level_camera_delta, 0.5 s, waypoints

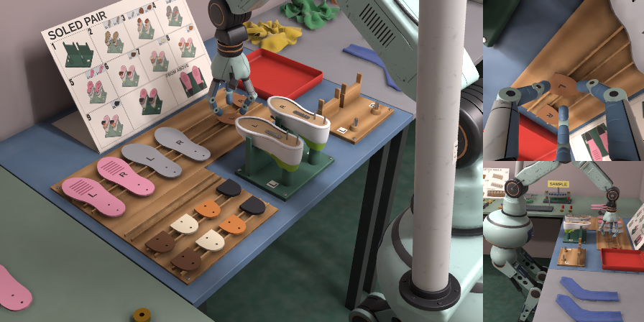R -22 800 1269, 0 100 0, -91 0 42, 47, tips 0 -32 146, 27 16 146, -27 16 146. Base. Camera 849, 0 61 79, 100 -1 0

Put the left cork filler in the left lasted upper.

R500520500500500500501t500501499i500500500m500500500 B499500500
